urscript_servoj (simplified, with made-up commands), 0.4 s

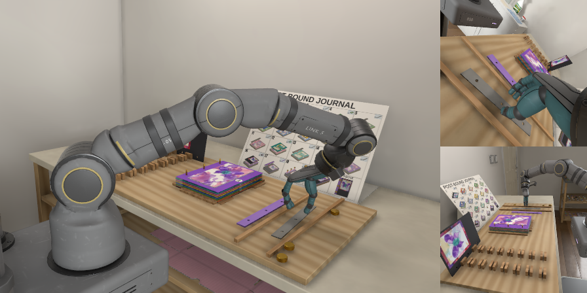R joints 36 56 -1 51 28 98 -133, 475 -218 884, 0 0 -100, -7 100 0, 29, tips 12 19 105, 18 60 105, 4 60 105. Torso joints 489. Base. Camera -270 -573 1254, 75 60 -28, 64 -77 5
servoj([0.6319, 0.9728, -0.0135, 0.8920, 0.4886, 1.7179, -2.3252])
rq_move(164)
set_thumb([0.012, 0.019, 0.105])
set_index([0.018, 0.060, 0.105])
set_middle([0.004, 0.060, 0.105])
set_torso([0.489])
set_base([0.000, 0.000, 0.0000])

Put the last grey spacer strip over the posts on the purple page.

servoj([0.6270, 0.9731, -0.0116, 0.8967, 0.4861, 1.7132, -2.3303])
rq_move(163)
set_thumb([0.012, 0.018, 0.105])
